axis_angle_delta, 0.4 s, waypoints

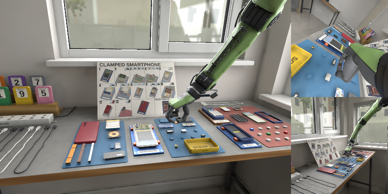R 143 -523 38, 12 2 -99, 99 0 12, 2, tips 18 34 106, 19 57 108, 6 45 63, -10 42 56. Base. Camera 383 94 375, -16 -93 -32, -99 17 2

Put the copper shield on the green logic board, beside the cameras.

position: 13.9 -2.2 8.1; rotation: -0.90 -0.32 -0.31 1.2; gripper: 0.0; thumb: 0.1 0.3 -0.1; index: 0.0 -0.4 -0.3; middle: 0.0 0.0 0.0; ring: 0.0 -0.1 0.0
base: 0.0 0.0 0.0
